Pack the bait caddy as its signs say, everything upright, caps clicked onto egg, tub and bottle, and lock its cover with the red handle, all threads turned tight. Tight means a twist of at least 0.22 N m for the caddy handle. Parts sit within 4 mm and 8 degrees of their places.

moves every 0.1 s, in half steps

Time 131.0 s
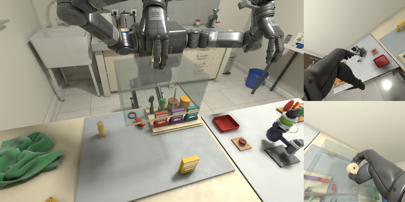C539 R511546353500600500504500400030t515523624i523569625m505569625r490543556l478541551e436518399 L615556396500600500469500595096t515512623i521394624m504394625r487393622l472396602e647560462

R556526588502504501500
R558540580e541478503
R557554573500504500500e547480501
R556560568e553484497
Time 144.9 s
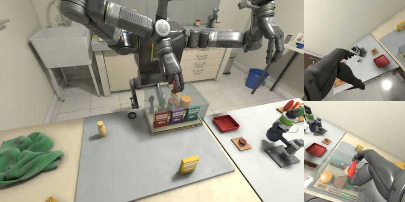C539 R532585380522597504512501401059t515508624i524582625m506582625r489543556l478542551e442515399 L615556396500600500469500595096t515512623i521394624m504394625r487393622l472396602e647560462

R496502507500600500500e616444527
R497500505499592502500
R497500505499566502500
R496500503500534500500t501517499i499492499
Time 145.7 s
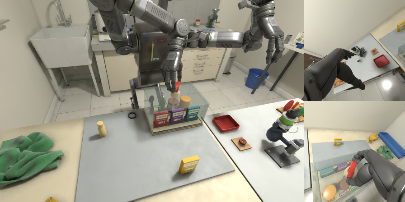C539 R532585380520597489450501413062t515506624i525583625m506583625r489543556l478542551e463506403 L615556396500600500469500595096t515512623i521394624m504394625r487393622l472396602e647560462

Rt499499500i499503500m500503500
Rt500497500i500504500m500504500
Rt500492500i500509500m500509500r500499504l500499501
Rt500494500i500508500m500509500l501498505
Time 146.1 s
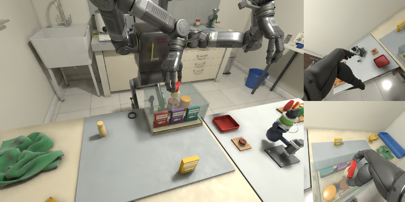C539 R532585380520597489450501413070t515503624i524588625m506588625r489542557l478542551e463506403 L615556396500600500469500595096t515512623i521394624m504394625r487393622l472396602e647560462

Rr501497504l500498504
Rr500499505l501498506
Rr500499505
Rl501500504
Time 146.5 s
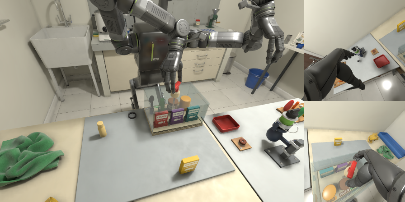C539 R532585380520597489450501413080t515499624i524594625m506594625r490540563l479539557e463506403 L615556396500600500469500595096t515512623i521394624m504394625r487393622l472396602e647560462

Rr500500502l500500502
Rr500500501
Rr500500501
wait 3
R495498502
hold
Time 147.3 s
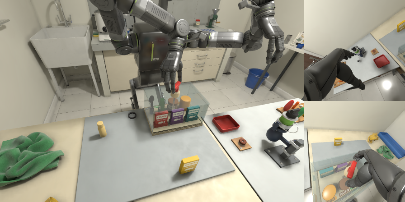C539 R531585380520597489450501413080t515499624i524594625m506594625r490540566l478539559e463506403 L615556396500600500469500595096t515512623i521394624m504394625r487393622l472396602e647560462

hold
hold
R519498476504500506500t500504500i500497500m500497500
R534498450505498512500t500510500i500491500m500491500
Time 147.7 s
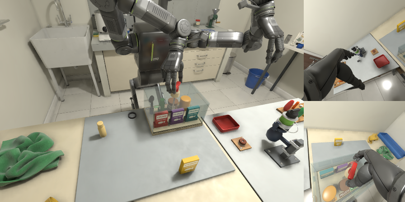C539 R533585377518598491450501413077t515501624i524592625m506593625r490540566l478539559e464507403 L615556396500600500469500595096t515512623i521394624m504394625r487393622l472396602e647560462

R522498437508498515500t500503500i500499500m500499500
R491498442506498514500t501509500i500497500m500496499r500500499l501500499
R470498454507500513500t501515500i499493500m500493499r500500497l501500497
R461498467507500513500t500502500i500498500m500498500r500500501l501500500e487504496
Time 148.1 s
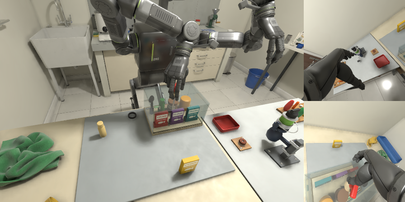C539 R532585366508600496451501413056t515514624i523585626m506585625r490540564l479539558e466510398 L615556396500600500469500595096t515512623i521394624m504394625r487393622l472396602e647560462

R458498486506498514500t500499500m500500501r500500501l500500501
R458496504506498514500t500496500i500499500m500499501r500500502
R459498520
R462498532t497500500m500497500
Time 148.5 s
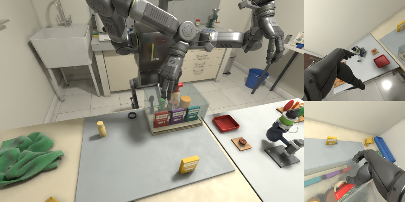C539 R524585367500600500452500413058t518511625i524584626m506584626r490540566l479539559e463510399 L615557396500600500469500595096t515512623i521394624m504394625r487393622l472396602e647560462

R471498546499498502500
R488498552t496499500
R511500550500498500500t497497500
R529500541
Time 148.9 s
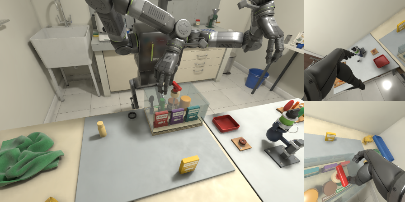C539 R523585376500600500452500412056t514512625i523583626m506584626r490540566l479539559e461508401 L615556396500600500469500595096t515512623i521394624m504394625r487393622l472396602e647560462

R542500528
R548500511500498500500t500496500e547508492
R547498490e540522478
R539498475t502497500e529526477
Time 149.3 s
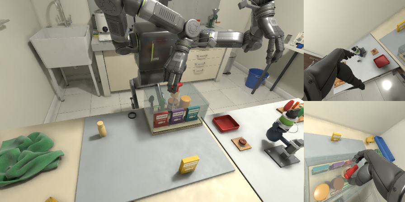C539 R532585377500600500453500412059t512509624i523583626m506584626r490540566l479539559e469509400 L615556396500600500469500595096t515512623i521394624m504394625r487393622l472396602e647560462

R525498459e518522482
R508500453t504500500e505516485
R488498452500498500500e487510487
R472498457t504503500
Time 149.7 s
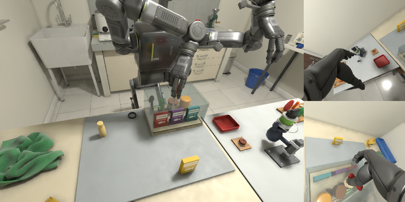C539 R534585368499600500454500411063t515506624i523583626m506584626r490540566l479539559e471513397 L615556396500600500469500595096t515512623i521394624m504394625r487393622l472396602e647560462

R459498471
R451498487t502506500
R449498508498498499500
R453498523t498506500
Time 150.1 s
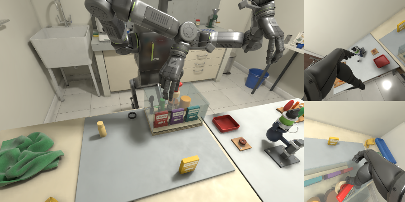C539 R525585366500600500455500411058t519511624i523583626m506584626r490540566l479539559e462513396 L615557396500600500469500595096t515512623i521394624m504394625r487393622l472396602e647560462

R464498540500498500500
R479500550t495501499
R503500553
R522500546500498500500t496497500e530486512
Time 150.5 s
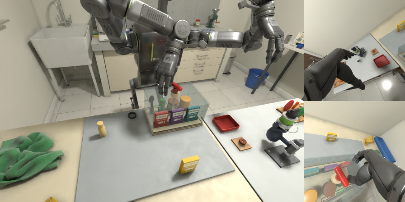C539 R523586375500600500455500411053t515516623i523583626m506584626r490540566l479539559e459511398 L615556396500600500469500595096t515512623i521394624m504394625r487393622l472396602e647560462

R537500534t497495500
R545498518t499494501
R547498499t501495500
R545498482500498500500t502495500
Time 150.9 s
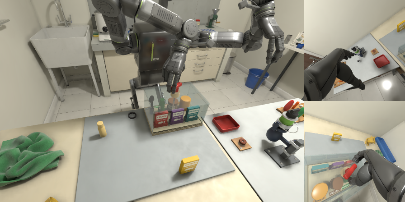C539 R531586378500600500456500410058t512510624i523583626m506584626r490540566l479539559e468510399 L615556396500600500469500595096t515512623i521394624m504394625r487393622l472396602e647560462

R532500467t503497500
R517498457
R497498452t504500501
R481498453t504502501
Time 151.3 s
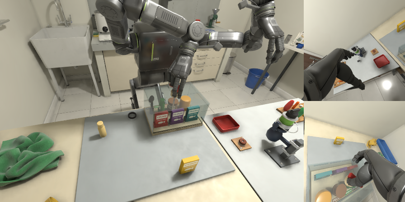C539 R535586369499600500457500410063t514505624i523583626m506584626r490540566l479539559e471513396 L615556396500600500469500595096t515512623i521394624m504394625r487393622l472396602e647560462

R464498464
R453500479500498500500t502505500e458500499
R447498498t501506500
R450498515t499507500
